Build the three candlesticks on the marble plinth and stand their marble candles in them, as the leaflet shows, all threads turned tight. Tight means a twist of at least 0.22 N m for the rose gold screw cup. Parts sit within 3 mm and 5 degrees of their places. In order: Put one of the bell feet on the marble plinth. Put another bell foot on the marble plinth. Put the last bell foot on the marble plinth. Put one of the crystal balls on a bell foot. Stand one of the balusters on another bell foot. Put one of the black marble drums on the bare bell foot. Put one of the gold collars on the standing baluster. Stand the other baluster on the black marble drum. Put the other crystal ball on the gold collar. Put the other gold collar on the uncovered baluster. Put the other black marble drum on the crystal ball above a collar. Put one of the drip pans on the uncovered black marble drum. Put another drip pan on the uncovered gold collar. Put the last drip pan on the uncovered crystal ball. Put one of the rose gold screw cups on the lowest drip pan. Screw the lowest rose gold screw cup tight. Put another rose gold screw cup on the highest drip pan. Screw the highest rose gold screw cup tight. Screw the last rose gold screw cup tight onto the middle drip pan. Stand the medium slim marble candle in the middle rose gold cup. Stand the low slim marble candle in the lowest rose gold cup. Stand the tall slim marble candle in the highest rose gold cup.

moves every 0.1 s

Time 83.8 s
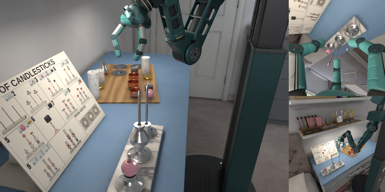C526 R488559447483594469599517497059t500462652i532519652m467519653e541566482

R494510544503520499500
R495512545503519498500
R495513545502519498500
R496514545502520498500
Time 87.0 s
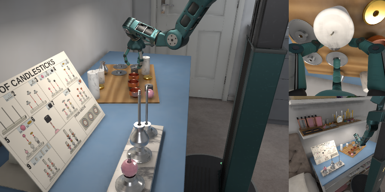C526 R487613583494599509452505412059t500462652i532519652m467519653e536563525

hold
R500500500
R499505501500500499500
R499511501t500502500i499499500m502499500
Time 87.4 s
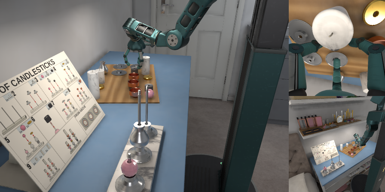C526 R487614583494599509452505412059t500462652i532519652m467519653e536563525

R500518500t500503500i496498499m505497499
R500522500t500501500i498499500m502499500
R500519500t500506500i494497500m506497500
R500511500t500510500i491495500m509495500
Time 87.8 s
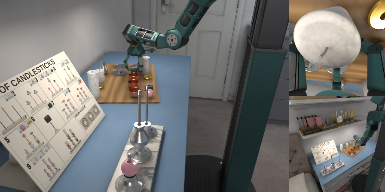C526 R487622583495599509452505412053t500465652i530517652m470517653e536563525

R500505500t500511500i490494500m509495500
Rt500500499i499499500m502499499
Rt500504497i496498497m508496496
Rt500509496i492495495m514492493
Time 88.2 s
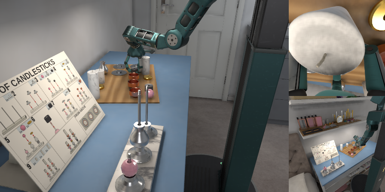C526 R487623583494599509452505412042t500469652i523513652m474515653e536563525

Rt500512496i489493494m515491493
Rt500513496i490494496m516491494
R500498500t500513496
R499486498i496497499
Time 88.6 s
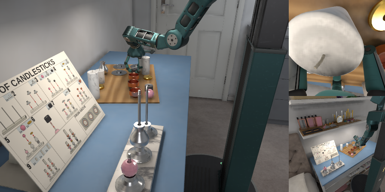C526 R487623583494599509452505412034t500470652i515509648m475514652e536563525

R497473495500498500500
R491464485500492500500
R486463473500486500500
R483469465500483500500
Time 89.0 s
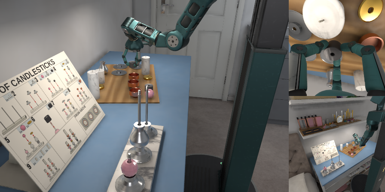C526 R483610577493599509462506408034t500470652i515509649m475514652e536564522

R482476462500482500500
R481481462499481500500
R483485462499481500500
R484487461500481500500i495497497m515490493
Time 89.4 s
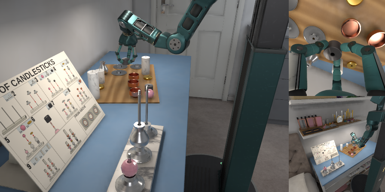C526 R476601561491599506488505401034t500470652i515509649m475514652e537565516

R485487460500481500500m515490493
R487486459499481500500m515490493
R489487458499482500500i496497498m515490493
R490487457500482500500i496497498m515489493
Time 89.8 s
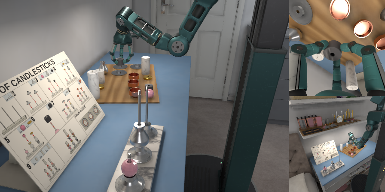C526 R470596544490599504515505401034t500470652i515509648m475514652e537566510

R491486456500481500500i496497498m515489494
R494486456499481500500i496497498m515489494
R496486455499481500500i496496498m515489494
R498485455500481500500i496496498m515489493
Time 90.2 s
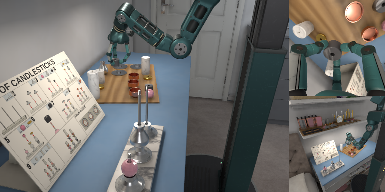C526 R467590525490599501542505409034t500470652i515509648m475514652e537567504

R499485455500481500500i496496498m514489493
R501485455499481500500i496496498m514489493
R503485455499481500500i496496498m514489493
R505485456499481500500i496496497m514488493
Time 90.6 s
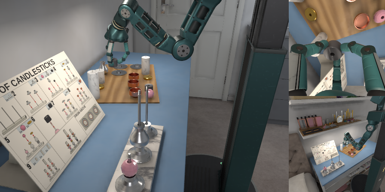C526 R467584506490599499565506424034t500470652i515509648m475514652e538567499

R507484456499481500500i496496497m514488493
R509484457500481500500i496496497m514488493
R510484458500482500500i496496498m514488493
R511485459499482500500i496496498m514488493
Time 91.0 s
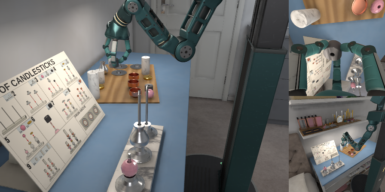C526 R471577487490599496583506445034t500470652i515509648m476514652e537566493

R512485460499481500500i496496498m514488493
R514486461500481499500i496496498m514488493
R516487461500481499500i496495498m514488493
R517488462499481500500i496495498m513488493
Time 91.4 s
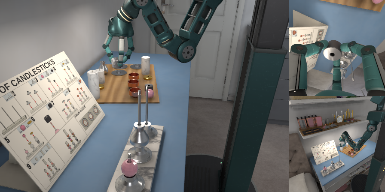C526 R477571470492600494595505470034t500470652i515509648m476514652e537565487

R518488464499481500500i496495497m513487493
R519490465499481500500i496495497m513487493
R520491465500481500500i496495497m513487493
R521492467500481500500i497495498m513487493
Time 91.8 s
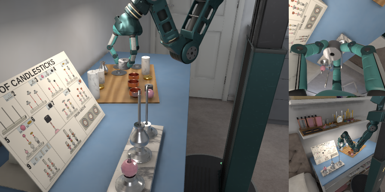C526 R485567455494599492600506497034t500470652i515509648m476514652e538564481

R521494468499481499500i497495498m513487493
R522496469499481499500i497495498m513487493
R523497470500481500500i497495497m513487493
R523501471500482500500i497495497m513487493
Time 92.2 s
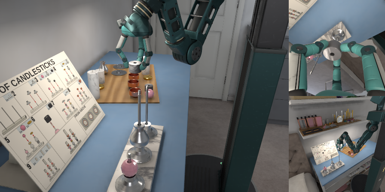C526 R494565442497599491597505525034t500470652i515509648m476514652e541564476

R521505473499483500500i497495497m513487493
R517511479499487499500i497495498m513487493
R511514487499491499500i497495498m513487493
R505510494i497495498m513487493
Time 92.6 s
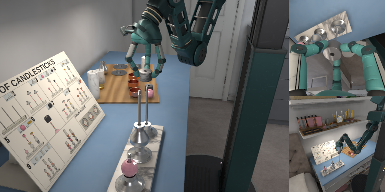C526 R502569433499599490590505543034t500470652i515509648m476514652e545565476

Ri497495498m513487493
Ri497495498m513486493
Ri497495498m513486493
R500500500i497495498m513486493
R501502499i497495498m512486493
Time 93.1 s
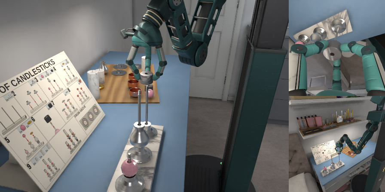C526 R502570432500599489590505544034t500470652i515509648m476514652e546565476

R501504499500500501500i497495498m512486493
R501505499i498495498m512486493
R501505500i498495498m512486493
R500505500i498495498m512486493
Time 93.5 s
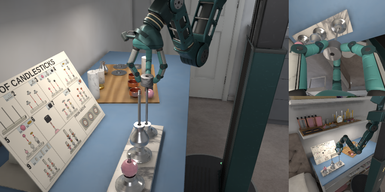C526 R502573432499599489590506544034t500470652i515509648m476514652e547566477

R500505500i498495498m512486493
R500506500i498495498m512486493
R500505500i498495498m512486493
R500503500i498495498m512486493
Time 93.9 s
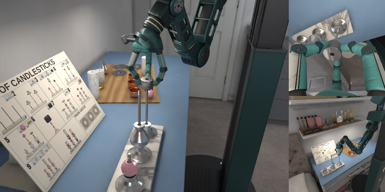C526 R502575432499599489590506544034t500470652i515509648m476514652e549567479

Ri498495498m512486493
Ri498495498m512486493
Ri498495498m512486493
R500501501i498495498m512486493
R500508501i498495498m512486493
R500517501499500500500i498495498m512486493
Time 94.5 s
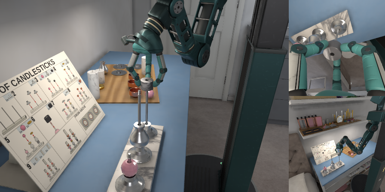C526 R502576432499599489590506544034t500470652i515509648m476514652e549568480

R500523501494500500500i498495498m512486493
R500526502488500501500i499495498m512486493
R500526503486500501500i499495498m512485493
R500526503485500501500t500514495i499495498m512485493
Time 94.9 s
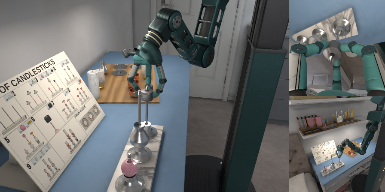C526 R502587432498597476590512543034t500470652i515509647m475514652e557571490

R500527502485500501500i499495499m512485493
R500528502486500501500i500495500m512485493
R500530502491500501500t500513496i500495500m512485493
R500531501i500495500m512485493
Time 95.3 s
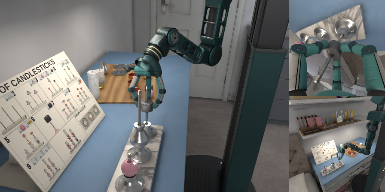C526 R502598432498591459589520540034t500470652i515509647m475514652e568573501

R500532501i500495499m512485493
R500530501t500514495i500495500m512485493
R500521501i500495499m512485493
R500511501i500495500m512485493
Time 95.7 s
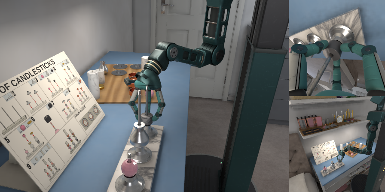C526 R502610432497591458589521540034t500470652i515509648m475514652e571573503

Ri500495499m512485493
Ri500495500m512485493
Rt500513495i500495499m512485493
Ri500495500m512485493
Rt500510497i500496500m509491496
Rt500503499i500499500m502497499
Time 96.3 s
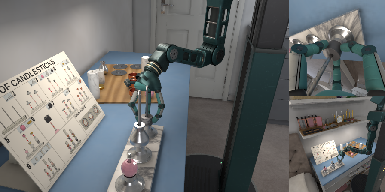C526 R502610432497591459589521540034t500470652i515509648m475514652e571573503

R499500500t500499500i501500500m499500500
Rt500499500i501501500m499501500
R500499500t500498500i502501500m499501500
R500498500t500498500i502501500m499501500
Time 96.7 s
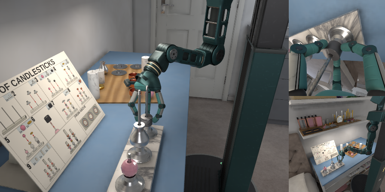C526 R502610432497591459589521540039t500467652i517510648m473516653e571573503

R500495500t500494500i509505502m494503500
R500483500t500494500i512507503
R500468500t500497500i512507504
R500456500i509505503
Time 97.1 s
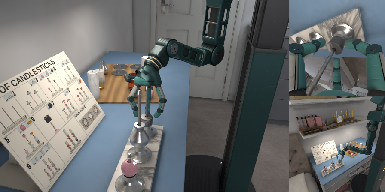C526 R502603432497591459589521540054t500462653i527515650m468518653e570573502

R500449500
R500446500i503502501
R500445500
R499447500
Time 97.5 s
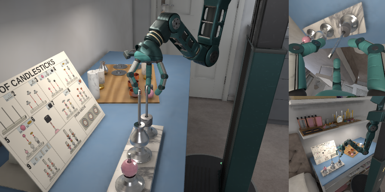C526 R502581432497591458589521540058t500462653i532518652m467519653e561572496

R497451504501502499500t500499500i502501500m499501500
R490462516503506499500
R483473528505510498500
R477483538507514497500
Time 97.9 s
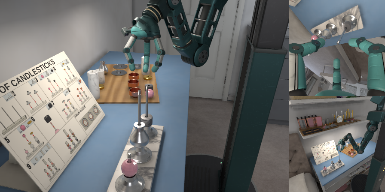C526 R499565438495592462592519533061t500461653i533519652m467519653e549569488

R474490544507517496500
R473497547507517496500
R473503548507517497500
R474510548507516497500
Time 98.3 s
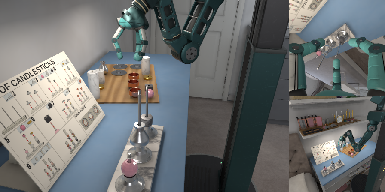C526 R487563458492596472599512511061t500461653i534519652m466519653e540567489

R475516548506516497500
R477520547505515498500
R479521546505514499500
R482520547505514500500
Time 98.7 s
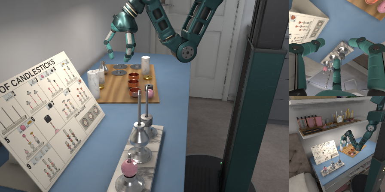C526 R477570478491598481599508490061t500461653i534519652m466519653e540567496

R483518549504515501500
R483515551504515501500
R482513551504515500500
R479513550504516499500
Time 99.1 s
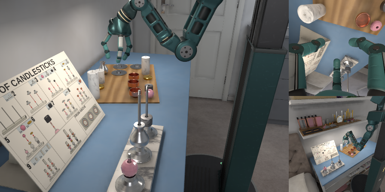C526 R470577499487599489595509469061t500461653i534519652m466519653e541568502

R476514547504517498500
R471515544504517497500
R468518540503516496500
R466524535503515495500
